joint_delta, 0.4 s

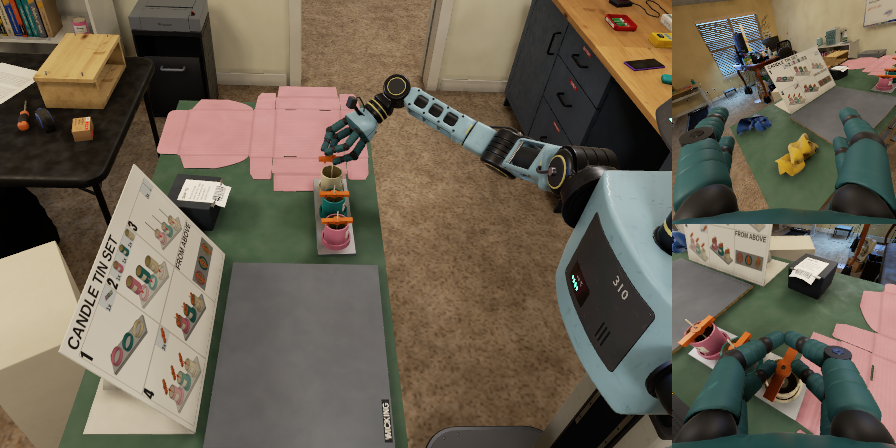R joints 4 57 28 66 98 -76 24, 501 -574 136, 73 41 -55, 50 -87 0, 0, tips 19 -7 131, 19 7 131, -19 15 131, -19 -16 131. L joints -9 11 55 144 -89 85 -137, 381 307 286, 82 -55 -16, -58 -78 -25, 112, tips 19 66 131, 19 -66 131, -19 -66 131, -19 66 131. Torso joints 712. Base. Camera 557 478 920, -5 -71 -70, -100 3 5

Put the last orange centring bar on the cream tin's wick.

R503475487474492517464500t500501500i500499500m500495499r500504499 B500500500
